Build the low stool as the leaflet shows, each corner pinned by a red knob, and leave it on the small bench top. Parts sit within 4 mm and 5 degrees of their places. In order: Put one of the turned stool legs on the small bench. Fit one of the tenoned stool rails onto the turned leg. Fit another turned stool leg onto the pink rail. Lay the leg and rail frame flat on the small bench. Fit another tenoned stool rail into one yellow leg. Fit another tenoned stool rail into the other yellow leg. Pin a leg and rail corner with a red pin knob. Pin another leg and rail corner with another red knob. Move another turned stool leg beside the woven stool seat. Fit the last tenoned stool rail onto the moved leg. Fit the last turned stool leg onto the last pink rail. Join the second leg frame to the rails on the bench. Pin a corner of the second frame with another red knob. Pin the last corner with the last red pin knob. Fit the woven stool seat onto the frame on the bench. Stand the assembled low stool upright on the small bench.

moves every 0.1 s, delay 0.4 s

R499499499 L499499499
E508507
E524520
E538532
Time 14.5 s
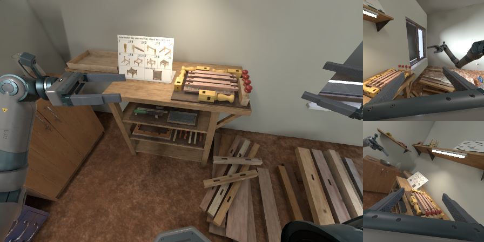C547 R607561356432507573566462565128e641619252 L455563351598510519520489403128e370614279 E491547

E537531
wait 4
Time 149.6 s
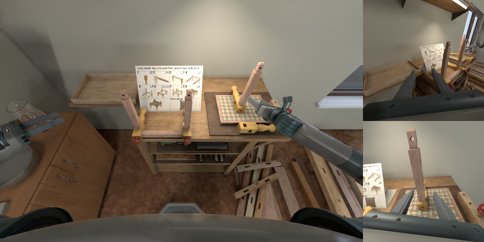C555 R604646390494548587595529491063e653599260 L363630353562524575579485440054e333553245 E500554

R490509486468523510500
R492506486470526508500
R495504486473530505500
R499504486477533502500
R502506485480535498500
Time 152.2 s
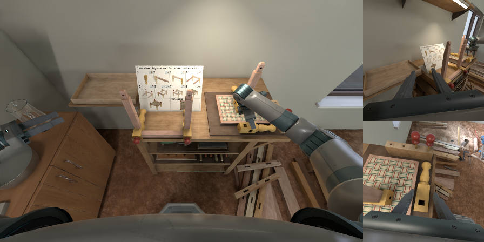C555 R605675373550587499499500400063e619611303 L363630353562524575579485440054e334553244 E500554

R507510499
hold
R502501499
R501500499500500500460
R501499499500500500460
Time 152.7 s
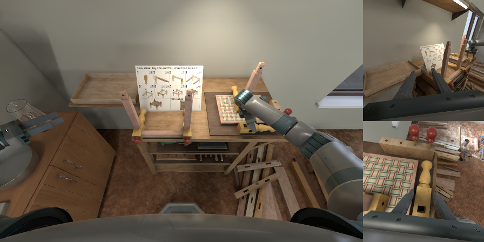C555 R610684373551586499499499400063e619612302 L363630353562524575579485440054e333553244 E500554

R501499499500500500460
hold
hold
R501499499501500500490
R501499499501500500490
R501499499500500501490
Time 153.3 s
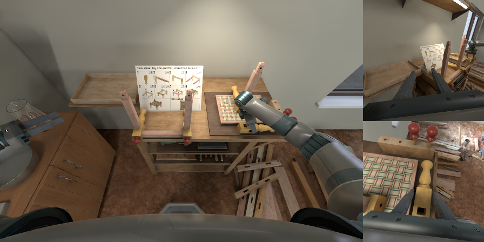C555 R610685373551586499499499400049e619612302 L363630353562524575579485440054e334553244 E500554

hold
R501499499500500500500
hold
hold
hold
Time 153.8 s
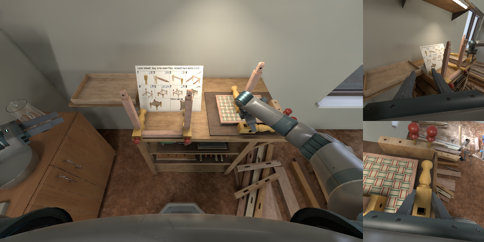C555 R610685373550587499499500400050e619612301 L363630353562524575579485440054e333553244 E500554

R501486499
R501470499
R502450501501498501500
R503436504502495502500
R507426511505486505500
R511420518509476508500
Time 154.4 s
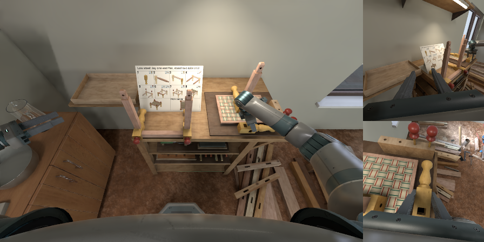C555 R610683373550586499499500400050e621611301 L363630353562524575579485440054e333553244 E500554

R514417522512469510500
R514415524514464510500
R512412521514463508500
R509410518512463505500
R506409515509466500500
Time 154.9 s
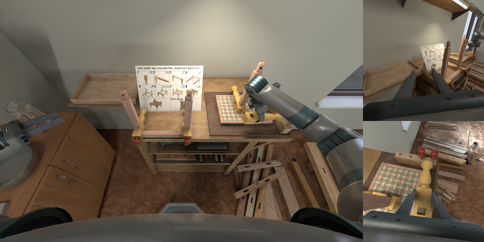C555 R613655378543589514517507402050e635598297 L363630353562524575579484440054e334553243 E500554

R503409515506468495500
R500410519504470491500
R497413525503470488500
R493417534502469487500
R487425542501468486500
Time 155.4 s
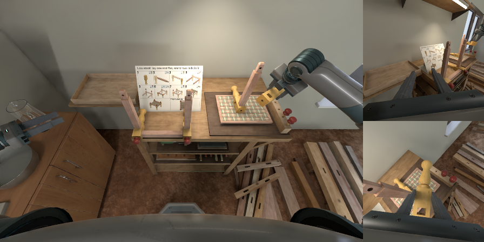C555 R616619387520587545562524425050e650579288 L363630353562524575579485440054e333553244 E500554

R476443553499466487500
R465464560497465488500
R459489560496468490500
R460508552495474493500
R471520535497483495500
